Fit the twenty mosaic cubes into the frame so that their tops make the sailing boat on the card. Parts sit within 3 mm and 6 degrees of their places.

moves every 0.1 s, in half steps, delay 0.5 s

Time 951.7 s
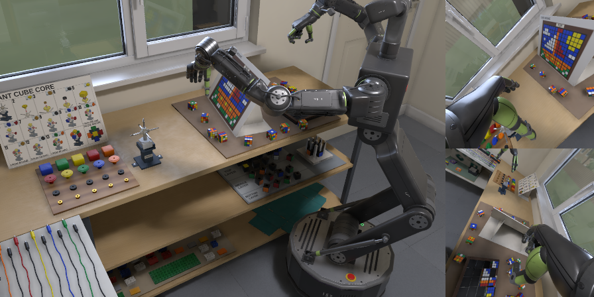C536 R594678706500600500401500483030t516516607i516578608m506544574r490540566l479539559e678659739 L485687619500600500529500404096t515512623i521394624m504394625r487393622l472396602e549670557

B506506462
B503504476
B501502490
hold
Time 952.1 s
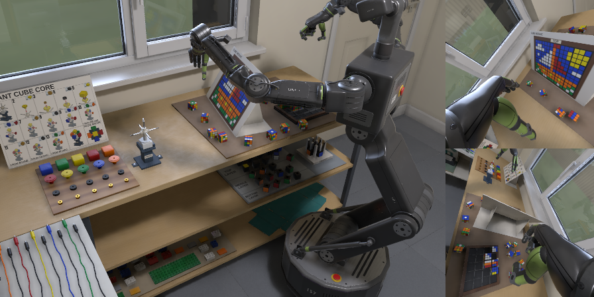C536 R610678715500600500400500504030t516516607i516578608m506544574r490540566l479539559e700659730 L485687653500600500508500400096t515512623i521394624m504394625r487393622l472396602e535670580

hold
hold
hold
R481518508500504500500
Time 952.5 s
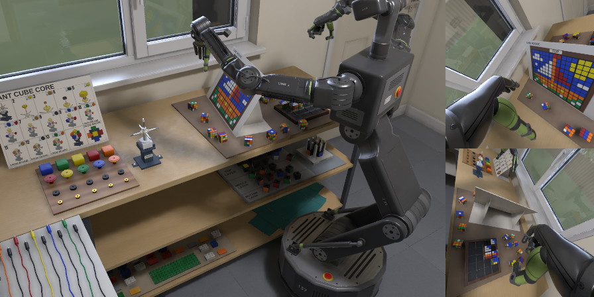C536 R618678718500600500401500514030t516516607i516578608m506544574r490540566l479539559e711659723 L487687669500600500498500400096t515512623i521394624m504394625r487393622l472396602e529670593

R461538516500510500500
R447556524500514500500
R438566528500516500500
R432572529501516502500
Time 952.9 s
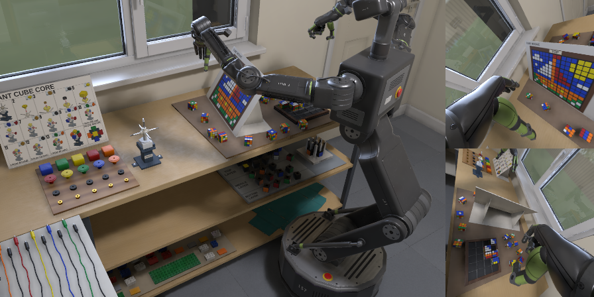C536 R618678718500600500401500514030t516516607i516578608m506544574r490540566l479539559e711659723 L488687669500600500498500400096t515512623i521394624m504394625r487393622l472396602e529670594

R430574530501516502500
R433576531503516501500
R435576530503518501500e439512512
R435576530501518502500e435514510
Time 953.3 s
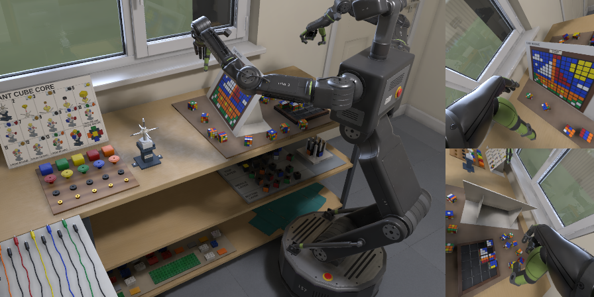C536 R609687723501600499402501522030t516516607i516578608m506544574r490540566l479539559e706660725 L487687669500600500498500400096t515512623i521394624m504394625r487393622l472396602e529670594

R435574530501516502500e434526508
R436578529501516502500e430532505
R438580528501516502500
R438582528501516502500
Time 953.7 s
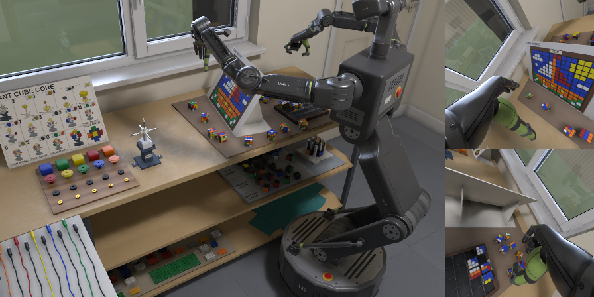C536 R594705730501600500406501533030t516516607i516578608m506544574r490540566l479539559e694664729 L487687669500600500498500400096t515512623i521394624m504394625r487393622l472396602e529670594

R438582528503516501500 L503498496
R441580529503516501500
R443580528501514502500
R444582527501514502500e427544473
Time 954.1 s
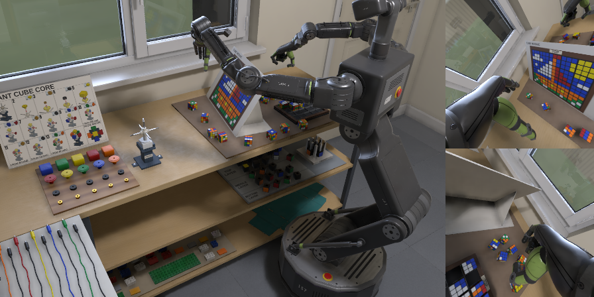C536 R579722737501600499411501545030t516516607i516578608m506544574r490540566l479539559e680668730 L487687669500600500498500400096t515512623i521394624m504394625r487393622l472396602e529670593

R451578524501514502500e429540469
R469564514e447536474
R488548507503504501500e472528481
R499526503
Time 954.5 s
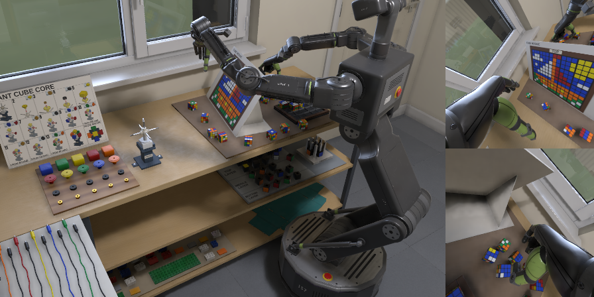C536 R566741743501600499416501555030t516516607i516578608m506544574r490540566l479539559e664677728 L487687669500600500498500400096t515512623i521394624m504394625r487393622l472396602e528670593

hold
hold
hold
hold
